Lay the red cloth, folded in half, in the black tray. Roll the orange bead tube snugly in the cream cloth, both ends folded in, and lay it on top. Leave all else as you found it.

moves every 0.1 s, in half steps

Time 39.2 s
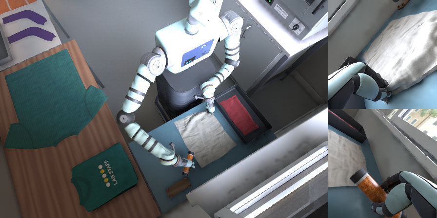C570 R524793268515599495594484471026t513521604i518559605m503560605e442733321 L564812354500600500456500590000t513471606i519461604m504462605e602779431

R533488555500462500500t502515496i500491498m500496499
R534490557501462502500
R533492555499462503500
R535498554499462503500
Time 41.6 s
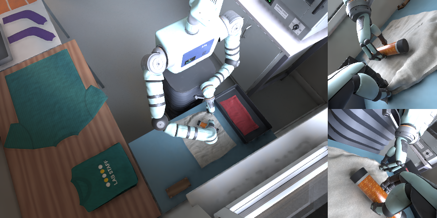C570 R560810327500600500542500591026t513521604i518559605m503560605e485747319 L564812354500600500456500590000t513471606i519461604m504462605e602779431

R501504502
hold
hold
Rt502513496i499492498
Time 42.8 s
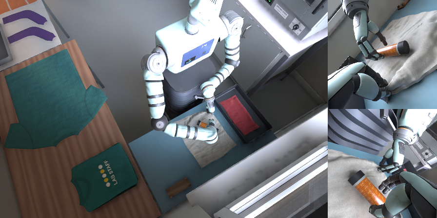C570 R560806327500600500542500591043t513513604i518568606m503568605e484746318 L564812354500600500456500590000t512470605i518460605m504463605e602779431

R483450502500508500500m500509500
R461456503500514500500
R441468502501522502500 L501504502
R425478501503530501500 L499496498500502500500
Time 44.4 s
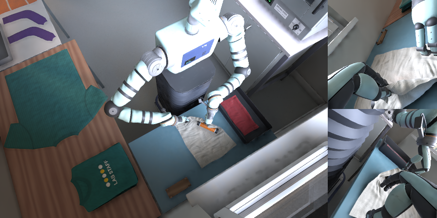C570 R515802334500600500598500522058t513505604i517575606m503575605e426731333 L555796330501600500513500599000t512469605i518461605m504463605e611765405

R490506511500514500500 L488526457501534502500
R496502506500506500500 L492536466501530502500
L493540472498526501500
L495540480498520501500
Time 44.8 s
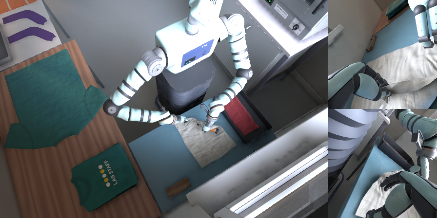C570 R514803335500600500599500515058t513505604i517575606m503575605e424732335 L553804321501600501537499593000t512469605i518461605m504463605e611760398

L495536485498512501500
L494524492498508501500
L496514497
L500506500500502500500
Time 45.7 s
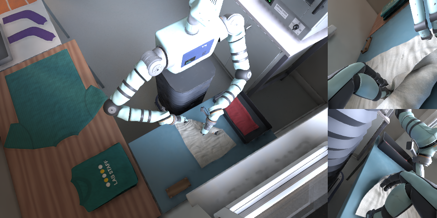C570 R514804335500600500599500515057t513505604i517575606m503575605e424733336 L552810319500600500542500591000t512469605i518461605m504463605e609760396

R496532497498512501500m500495500 L499494503t501500498i500487502m499481502
R496530497498512501500t500505500i500496500m500495500 L501492502t501522500i501472501m500468501
R497522499t500504500i500496500m500495500 L501486502t501528500i500469500m501471501
R500514500t500504500i500496500m500495500 L501478502t500524500m501483499
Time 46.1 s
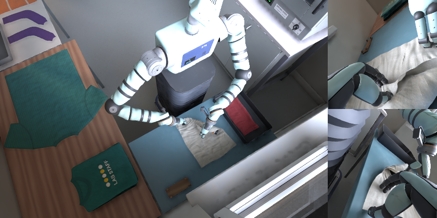C570 R513812334500600500600500506044t513512604i517570606m503568606e424738339 L551808319500600500542500591033t513483605i519438606m503436606e609759396

R504506503t500504500i500496500m500495500 L504462503i499490499m500492499
R504502503t500503500i500495500m500495500 L509450500t500503500i500498500e519478489
R505502502t499504500i500495500m500495500 L522450491m500498500
R505502502i500495500m500495500 L540456481t500499500
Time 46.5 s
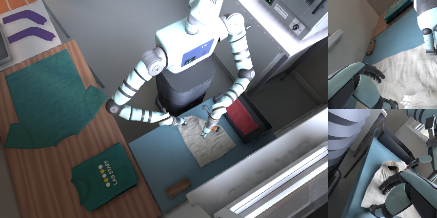C570 R514812334500600500600500506035t513516604i517565606m503562605e425739339 L554799318500600500542500591053t513494605i518428606m503429605e613755394

R505502502t500504500i500495500m500495500 L559466471
R505502502t500504500i500494500m500495500 L573476467
R505502502t500504500i500495500m500495500 L578490465500496500500
R505502502t500504500i500494500m500495500 L582502463500492500500
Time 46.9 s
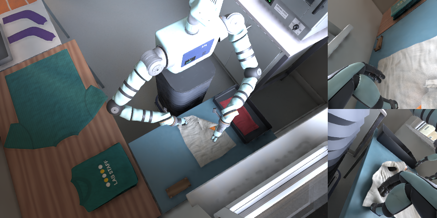C570 R515812334500600500600500506027t513519604i517560605m503557605e426740339 L566795312500600500542500591052t513493604i518428606m503428605e619749393

R505502502t500504500i500494500m500495500 L580514464500490500500
R505502502t500504500i500495500m500495500 L578520465498486501500
R504502503t500505500i500494500m500495500 L577522465497486499500
R503502501t500505500i500495500m500495500 L571520468499488498500
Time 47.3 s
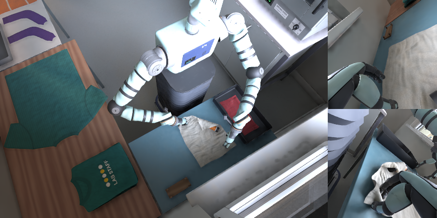C570 R517812334500600500600500506016t513523605i517553605m503550605e426741338 L586799302500600500533500594052t513493604i518428606m503428605e620747392

R501502502500500500500t500505500i500494500m500495500 L553514477499490498500
Rt500505500i500494500m500495500 L533508486
Rt500506500i500494500m500495500 L515502495
Rt500507500i500494500m500495500 L504498500500498500500
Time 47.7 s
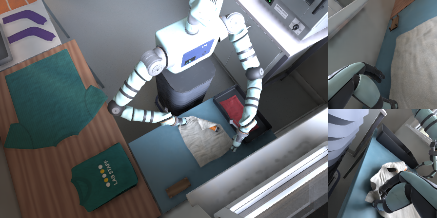C570 R517812334500600500600500506007t513526605i517547606m503545605e427741338 L594802298500600500529500596052t513493604i518428606m503428605e619746390

Rt500508499i500494499m500495500 L501498502
Rt500509499i500494498m500495500
Rt500510499i500495498
R503502501t501511497i500495498m500497498
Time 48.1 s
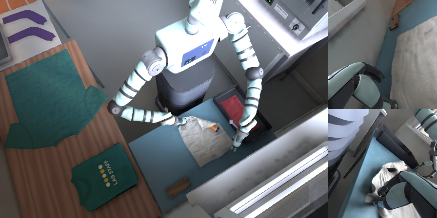C570 R517812334500600500600500506000t512529606i518542605m503540606e427741338 L594802298500600500528500596052t513493604i518428606m503428605e619746390

R504496500t503527488i498485493m501491495
R508484498t505540478i497476487m502486492
R514464498t506543474i496473484m502485491
R520450495 L499496503
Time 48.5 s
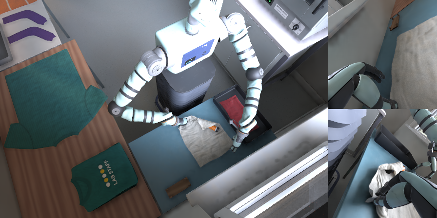C570 R518810333500600500600500506000t513532605i518540605m503540606e427740337 L594802298500600501528499596052t513493604i518428606m503428605e619746390

R529446491m502485490
R539448484
R551452478
R560460473
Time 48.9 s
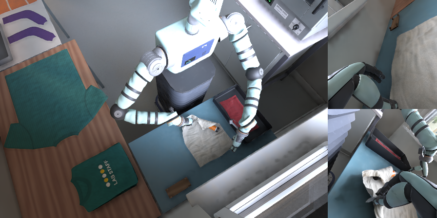C570 R527798329500600500600500506000t513533605i518540605m503539606e433738330 L594802298500600500528500596052t513493604i518428606m503428605e619746390

R564474471
R567490472
R567506472
R560518473
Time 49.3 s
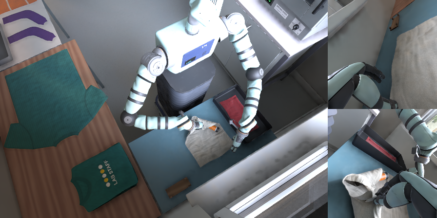C570 R541796322500600501600500506000t513533605i518540605m503539606e446742324 L594802298500600500528499596052t513493604i518428606m503428605e619746390

R551528478
R545532483
R534534488
R524534491
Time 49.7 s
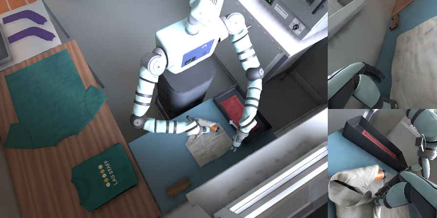C570 R551803318500600501600500507000t513533605i518540605m503539606e457748323 L594802298500600500528500596052t513493604i518428606m503428605e619746390

R517530494e521526512
R510526497e514522511
R503518501
R501510502
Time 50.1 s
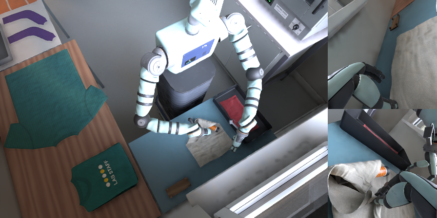C570 R554810317500600500600500506000t513533605i518540605m503539606e460752324 L594802298500600500528500596052t513493604i518428606m503428605e619746390

hold
hold
hold
R499496503t506539476i496476485m502487491 L495514509t500496500i500502500m500503500
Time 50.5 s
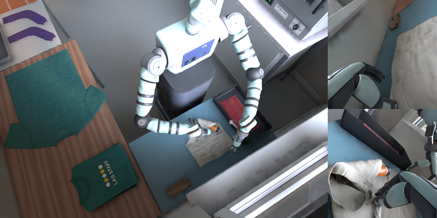C570 R554810316500600500600500506000t513533605i518540605m503539606e460752325 L594802298500600500528500596052t513493604i518428606m503428605e619746390

R499494503t503523488i499490495m500500497 L492532515t500495500i500504500m500505500
Rt500491500i500518503m500524501 L491538518t500495500m500505500
R501494502t499469500i501535502m500538500 L493536517t500495500i500504500m500505500
R501486502t499463499i497535500m501534499 L497526512t500496500i500505500m500505500
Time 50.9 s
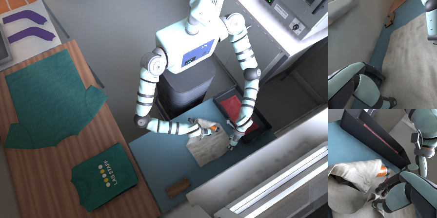C570 R554809317500600500600500506034t513518606i521563608m503566607e460752324 L593811301500600500528500596040t513487604i518433606m504435605e617750392

R499474503t500473499i498524497m501519498 L499516507t500496500i500505500m500505500
R498456501t500489499i497510498m501507499 L499506503t500496500i500506500m500505500
R494444501500502500500m500502500 L502504504500502500500t500496500i500506500m500505500
R481442498 L502504504t500496500i500506500m500505500
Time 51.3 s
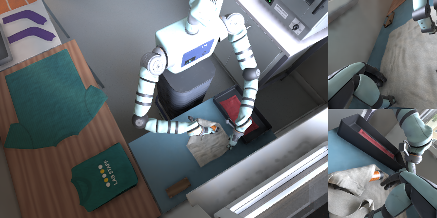C570 R553801317500600500600500506066t513500605i518578605m504578605e458748322 L592812301500600500528500596033t513484604i518438606m504440605e617751393

R464448495500504500500 Lt500496500i500506500m500505500
R445456491500508500500 Lt500496500i500506500m500505500
R426462489501510502500 Lt500495500i500506500m500505500
R421464487501510502500 Lt500495500i500506500m500505500
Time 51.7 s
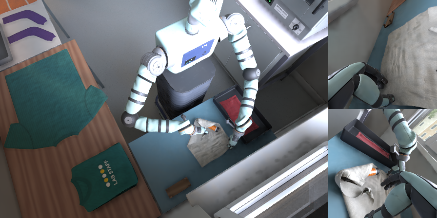C570 R539791314500600500600500499066t513499605i518578606m503578605e446739322 L592812301500600500529500596022t513481605i518445606m504447605e617751393

R421466487500510500500 Lt500495500i500506500m500505500
R421468489500508500500 Lt500495500i500507500m500505500
R429470490501508502500 Lt500494500i500507500m500505500
R447476492501506502500 Lt500494500i500507500m500505500
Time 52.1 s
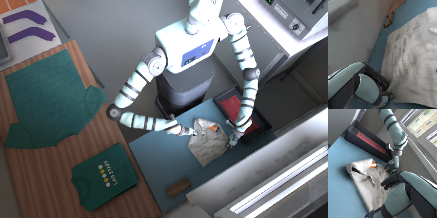C570 R523784311500600500600500493066t513499605i518578606m503578605e431727326 L592812301500600500529500596010t513476605i518453606m504453605e617751392

R467484496500504500500 Lt500494500i500507499m500505500
R486492498500502500500 Lt500494500i500507499m500505500
Lt500494500i500506498m500505500
Lt500493500m500505500
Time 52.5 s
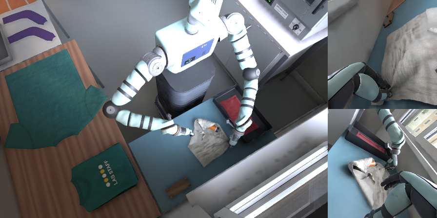C570 R519783311500600500600500492066t513499605i518578606m503578605e427723328 L592812302500600500529500596000t513471605i518460605m504458606e617751392

Lt500497499m500501499
Lt502481493i498511495m500506497
L501504502t504467483i496519489m501510494
L497496504t506458475i495525484m501513493
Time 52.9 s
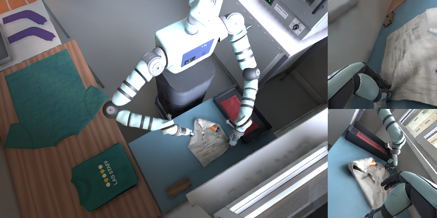C570 R519783311500600500600500492066t513499605i518578606m503578605e427723328 L592812302500600501529499596000t512471605i518461604m503463604e617751392

L492484506
L485462510498502501500
L477448516500504500500m501510493
L465446524500506500500
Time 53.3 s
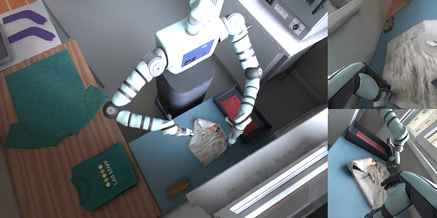C570 R520783311500600500600500492066t513499605i518578606m503578605e427723328 L588804304500600500531500595000t512470605i518461604m504463604e620750394

L453448527500506500500
L442458532500508500500
L435470536500510500500
L431486536501510502500
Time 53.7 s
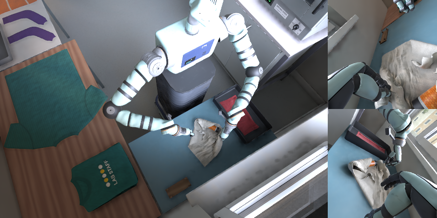C570 R520783311500600500600500492066t513499605i518578606m503578605e427723328 L577797309501600500536500593000t512469605i518463604m504463604e621750395

L432504535501510502500m501511493
L438518532500508500500
L445528529500508500500
L456534523501508502500
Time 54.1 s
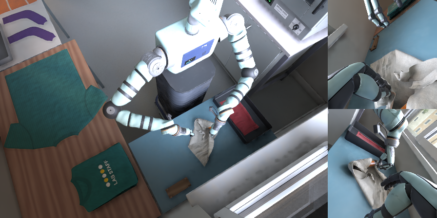C570 R520783311500600500600500492066t513499605i518578606m503578605e427723328 L562802317500600500542500591000t512469605i518463604m504463604e617755396

L467536518500506500500
L478534515500504500500
L489528510500504500500
L495518504
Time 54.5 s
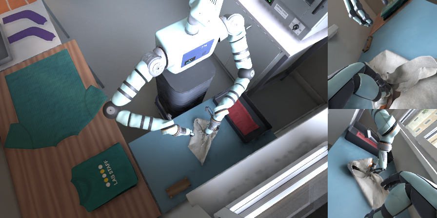C570 R520783311500600500600500492066t513499605i518578606m503578605e427723328 L557809319501600500545499589000t511469605i518463604m504463604e613758398

L499510503
hold
hold
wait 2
L501490502
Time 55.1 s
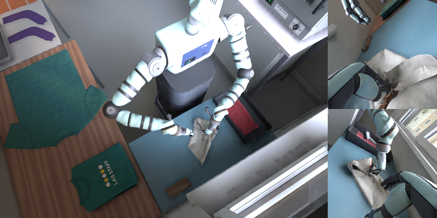C570 R520783311500600500600500492066t513499605i518578606m503578605e427723328 L557810319501600500545499589000t511469605i518463604m504463604e612759398

L504480500
L516468497
L527458491
L541458485500496500500
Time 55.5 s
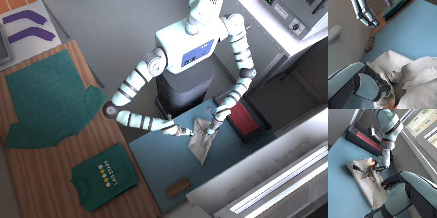C570 R520783311500600500600500492066t513499605i518578606m503578605e427723328 L560804317501600500545500589000t511469605i518463604m504463604e615756397

L554462478500494500500
L563472474500494500500
L565486473500492500500
L565498473498492501500
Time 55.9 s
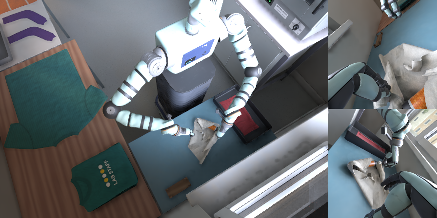C570 R520783311500600500600500492066t513499605i518578606m503578605e427723328 L573799312500600501541499591000t511469605i518463604m504463604e620751396

L561508475498492501500
L554516478500494500500
L547522482500494500500
L541524485499494498500
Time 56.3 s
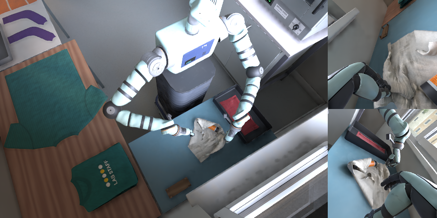C570 R520783311500600500600500492066t513499605i518578606m503578605e427723328 L585803306500600501536500593000t511469605i518463604m504463604e621750395

L536522487499494498500
L525514492
L515508495498498501500
hold
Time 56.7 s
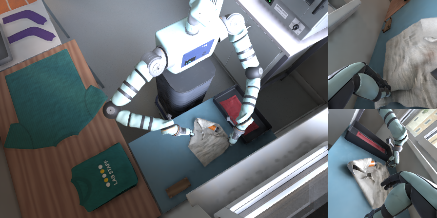C570 R520783311500600500600500492066t513499605i518578606m503578605e427723328 L591807304500600500533500594000t511469605i518463604m504463604e620750394

hold
L500498504
hold
hold
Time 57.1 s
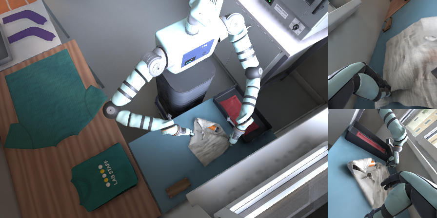C570 R520783311500600500600500492066t513499605i518578606m503578605e427723328 L591807303500600500533500594000t511469605i518463604m504463604e620750394

L501496502
L500492504
L495486507
L489476514500502500500
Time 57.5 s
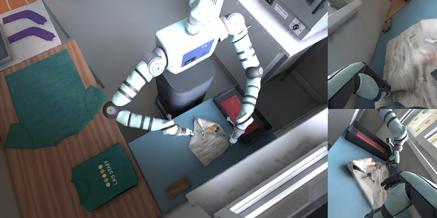C570 R520783311500600500600500492066t513499605i518578606m503578605e427723328 L591805304500600500533500594000t511469605i518463604m504463604e621750395

L484462521500504500500
L475454527500506500500e522486509
L468452531500506500500
L464454535500506500500
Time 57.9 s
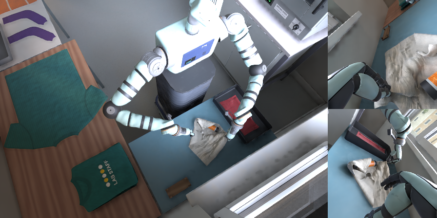C570 R520783311500600500600500492066t513499605i518578606m503578605e427723328 L586797309500600500536500593000t511469605i518463604m504463604e625748397

L456460541500508500500
L450472544501510502500
L450486544501510502500
L450502539500508500500
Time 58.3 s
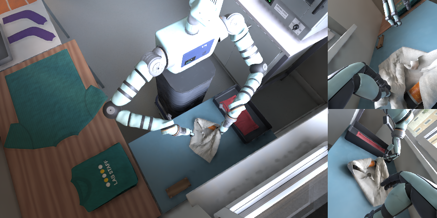C570 R520783311500600500600500492066t513499605i518578606m503578605e427723328 L574792319500600499543500590000t511469605i518463604m504463604e627748400

L452516534502506499500
L456526528
L462530523501502502500
L472530516
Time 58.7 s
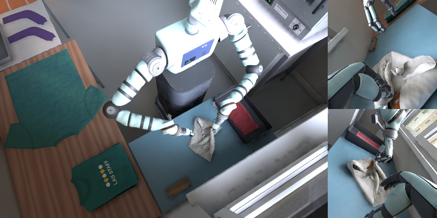C570 R520783311500600500600500492066t513499605i518578606m503578605e427723328 L565797324500600500545500589000t511469605i518463604m504463604e623753401

L479528512
L486520509
L491512504
L495506503
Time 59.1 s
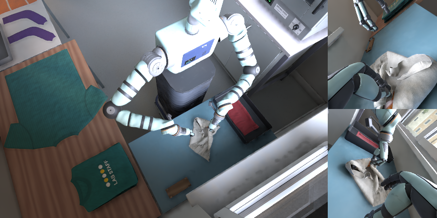C570 R520783311500600500600500492066t513499605i518578606m503578605e427723328 L562803325500600500545500589000t511469605i518463604m504463604e620756402

L499502503
hold
hold
hold
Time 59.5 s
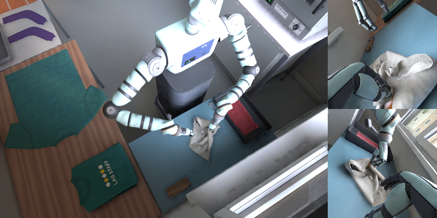C570 R520783311500600500600500492066t513499605i518578606m503578605e427723328 L562803325500600500545500589000t511469605i518463604m504463604e620757402

hold
Lt506463479i496519487m501509494
L501496502t504480491i499504497m500496499
Lt502505499i501482503m500481502
Lt501517500i500476502m500478502
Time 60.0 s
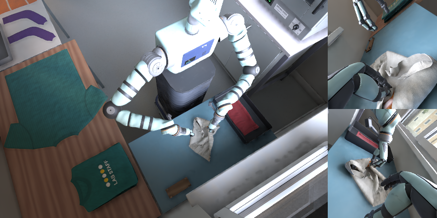C570 R520783311500600500600500492066t513499605i518578606m503578605e427723328 L562803325500600500545500589001t513467603i519455605m503452605e620757402

Lt501523501i499478501m500482500
Lt500515501i499486500m500488500
Lt500505500m500494500
hold
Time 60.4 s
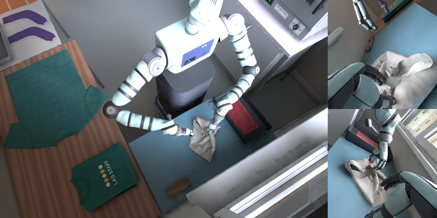C570 R520783311500600500600500492066t513499605i518578606m503578605e427723328 L562803325500600500545500589036t513486605i518437606m503437605e620757402

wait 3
L502496504
hold
hold
L499494503
